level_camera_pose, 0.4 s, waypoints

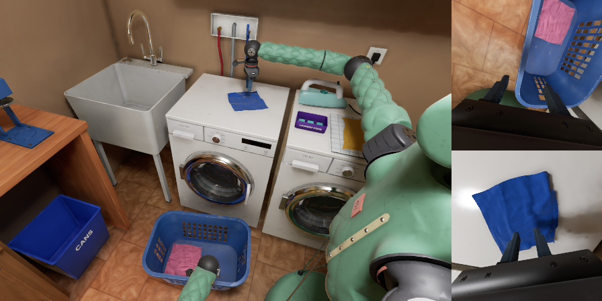R 150 618 1200, 0 100 1, -18 -1 98, 29. L -29 1159 402, 4 98 19, 11 -20 97, 71. Camera 1549, 2 68 74, 100 -3 0
R537654550500600501482499598029 L493790350504598519511480597071

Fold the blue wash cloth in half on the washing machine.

R539652522500600500478500598029 L493790350504598520511480597071
